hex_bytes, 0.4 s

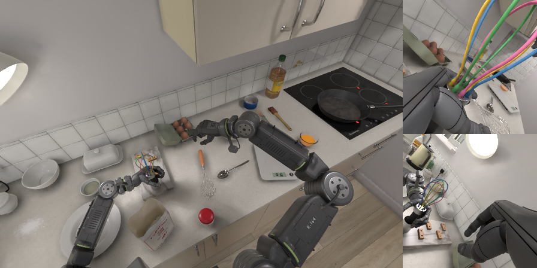R -30 563 459, -39 91 12, -87 -41 27, 6, tips 12 26 104, 13 52 106, 5 37 62, -8 34 56, -18 33 50. L -192 718 400, 97 17 -17, -18 0 -98, 40, tips 13 -2 105, 20 -54 104, 4 -55 103, -12 -54 100, -25 -55 95. Base. Camera 836, -3 75 66, 100 4 0

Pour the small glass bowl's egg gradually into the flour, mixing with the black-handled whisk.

800800800800800800ED9800800800800800800800800800800800800800800800800800800800800800B598008008007F389C7B18008997A381489A79F8458A47D1800800800
